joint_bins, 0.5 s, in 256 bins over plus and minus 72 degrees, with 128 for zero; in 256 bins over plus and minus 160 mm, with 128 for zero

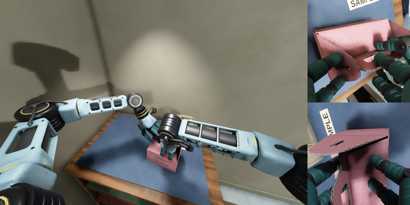R joints 94 0 -95 90 -105 84 95, 445 98 132, 32 1 -95, -95 6 -32, 30, tips 19 -24 131, 19 22 130, -19 21 130, -19 -23 131. L joints 98 65 -99 109 116 -68 119, 453 177 161, 0 -50 -87, -15 -86 49, 43, tips 19 28 131, 19 -31 131, -19 -28 131, -19 28 131. Torso joints 661. Base. Camera 133 40 583, 77 36 -53, 43 -90 0

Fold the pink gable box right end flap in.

127 125 138 105 149 137 102 77 128 126 128 128 130 129 128 130 128 128 126 128 128 128 128 129 128 128 128 84 128 129 129 128 130 127 128 128 128 128 128 128 128 128 128 128
